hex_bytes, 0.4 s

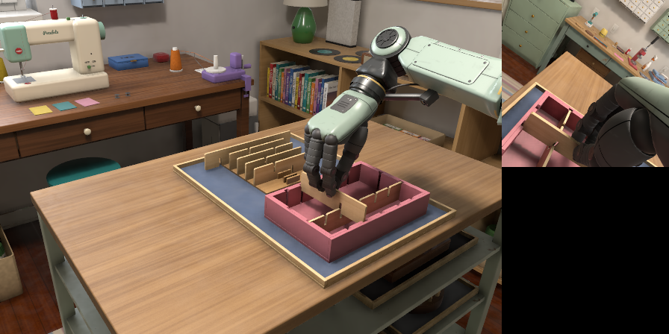R 147 385 718, -10 99 -8, -81 -13 -58, 0, tips 19 49 148, 31 65 150, 8 66 149, -14 51 68. Base. Camera 1330, 1 44 90, 100 -2 0

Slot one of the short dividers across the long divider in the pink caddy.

7F57DF9217F68017FFFFF800800800800800800800800800800800800800800800
